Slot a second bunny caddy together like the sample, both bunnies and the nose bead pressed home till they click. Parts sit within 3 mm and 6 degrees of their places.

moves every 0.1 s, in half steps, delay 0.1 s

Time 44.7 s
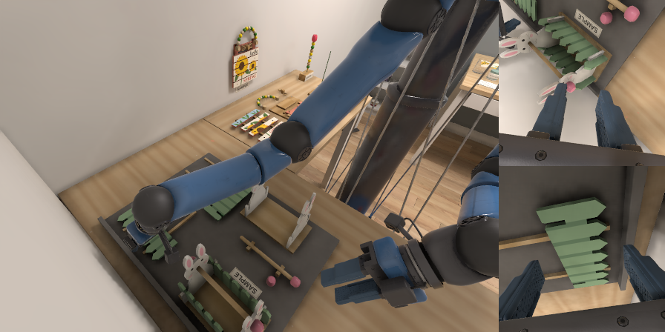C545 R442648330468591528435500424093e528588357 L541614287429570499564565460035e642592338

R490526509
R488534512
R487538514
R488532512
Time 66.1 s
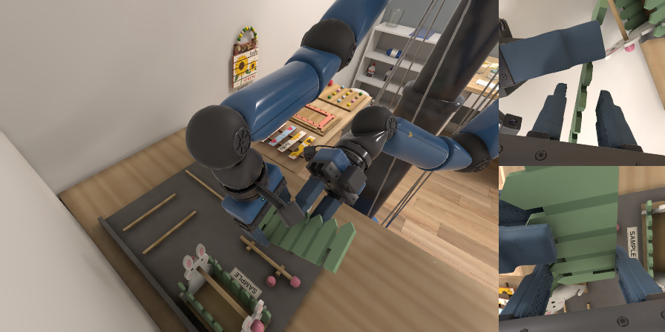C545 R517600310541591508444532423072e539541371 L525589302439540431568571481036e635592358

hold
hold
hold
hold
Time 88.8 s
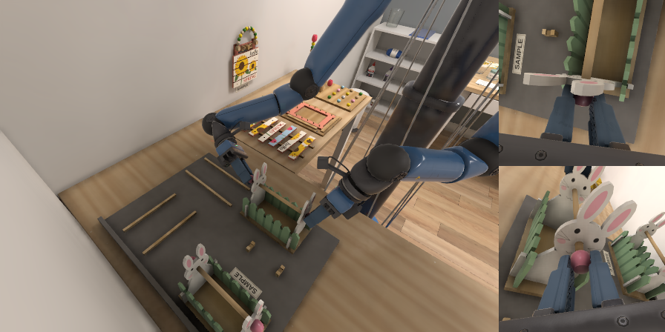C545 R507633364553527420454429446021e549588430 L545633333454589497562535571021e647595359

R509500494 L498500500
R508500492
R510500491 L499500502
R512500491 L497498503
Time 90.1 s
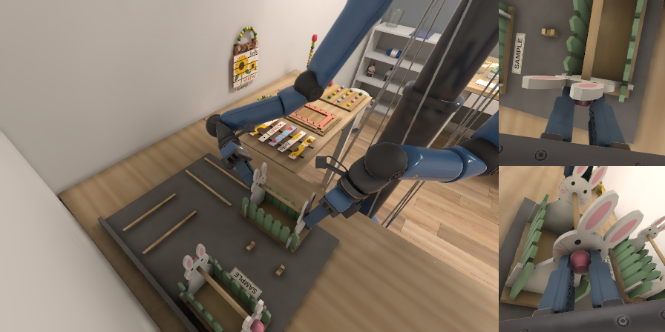C545 R510633362552527419454429446021e551589429 L545633334454589497562534571021e647595359

L500498500
hold
hold
R500500500
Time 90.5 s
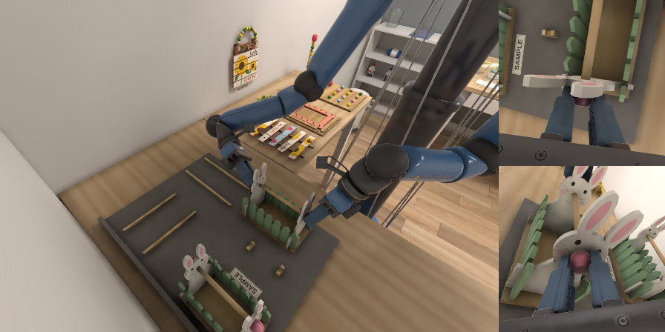C545 R510633362553527419454429446021e551589429 L545633334454589497562534571021e647595359

hold
R500500500500500500519 L500500500500500500519
hold
hold
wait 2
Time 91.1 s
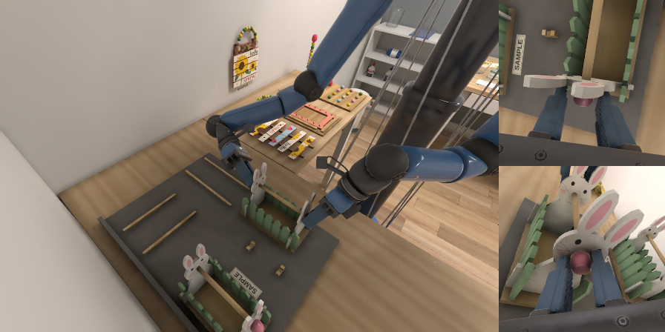C545 R510633362553527419454429446039e551589429 L545633334454589497562534571040e647595359

hold
L502498500
R495498505 L507496496
R489496513 L515492492
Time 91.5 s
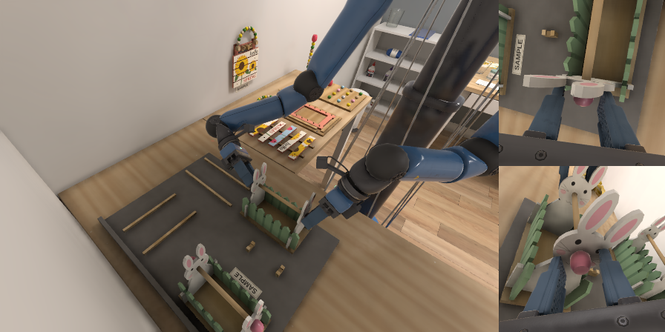C545 R510633362553527419454429446040e551589429 L545633333454589497562534571040e647595359

R479496524 L527486485
R469494534 L541482474
R458492547 L556484460
R453490552 L563488452
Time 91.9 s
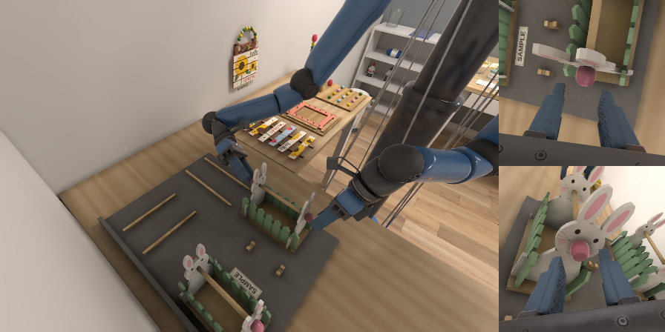C545 R504632368553527419454429447040e545586431 L552630329454589497562534571040e653596359

R463492542 L552496459
R476494528 L534500471
R489498513 L515500486500500500500
hold
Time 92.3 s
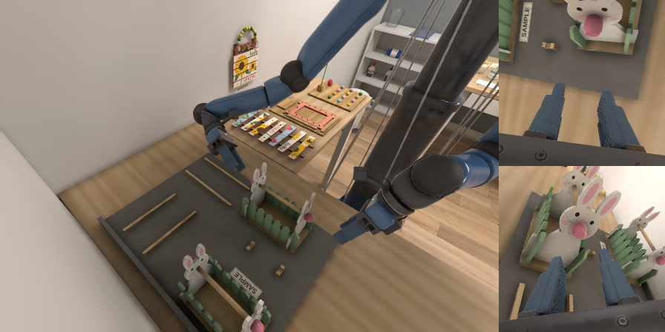C545 R497630376553527419454429447040e539582433 L562629321454589497562534571040e657597360

R500500500
hold
hold
hold
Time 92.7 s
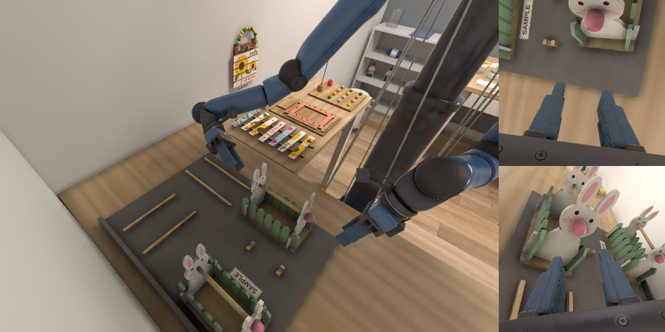C545 R497630376553527419454429446040e538582433 L562629321454589497562534571040e657597360

hold
hold
hold
hold
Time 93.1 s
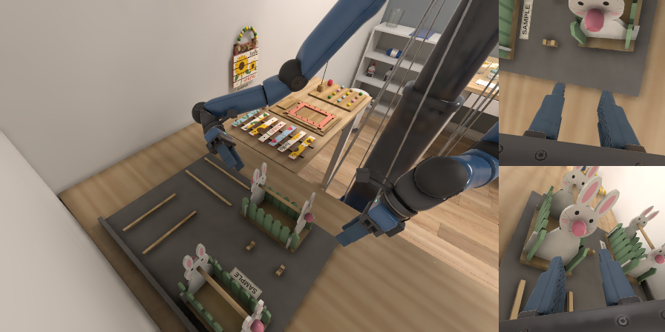C545 R497630376553527419454429446040e538582433 L562629321454589497562534571040e657597360

done
